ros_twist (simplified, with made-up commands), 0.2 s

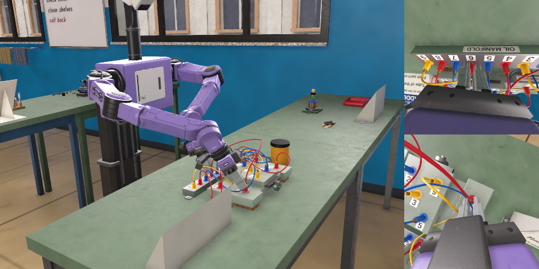R 718 -263 76, 44 28 -86, 54 -84 0, 12. L 523 -155 52, 49 -15 -86, 29 96 0, 12. Base. Camera 1250 -1314 605, -52 80 -29, 84 54 -3

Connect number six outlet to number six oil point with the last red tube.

right_twist: {linear: {x: 0.000, y: 0.000, z: 0.000}, angular: {x: 0.00, y: 0.00, z: 0.00}}
right_gripper: {position: 0.000}
left_twist: {linear: {x: 0.000, y: 0.000, z: -0.003}, angular: {x: 0.00, y: 0.00, z: 0.00}}
left_gripper: {position: 0.000}
cmd_vel: {linear: {x: 0.000, y: 0.000}, angular: {z: 0.00}}
